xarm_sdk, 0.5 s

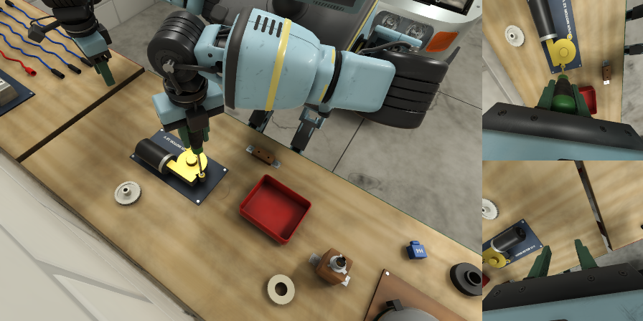R 471 -313 1025, 0 -1 -100, -26 -96 1, 46. L 503 15 1052, 1 -1 -100, -88 47 -1, 29. Base. Camera 726 269 1494, -45 -28 -85, -57 82 3
right.set_servo_cartesian([471.3, -313.2, 1024.5, 179.6, -0.3, -15.3])
right.set_gripper_position(359)
left.set_servo_cartesian([503.4, 15.2, 1052.3, -179.4, -0.3, -117.8])
left.set_gripper_position(225)
base.move(0.0, 0.0, 0.0)

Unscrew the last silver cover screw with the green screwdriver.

right.set_servo_cartesian([471.3, -313.1, 1024.7, 179.6, -0.3, -15.3])
left.set_servo_cartesian([503.7, 14.4, 1053.6, -179.4, 0.1, -181.4])
left.set_gripper_position(3)
base.move(-0.1, 0.0, 0.0)
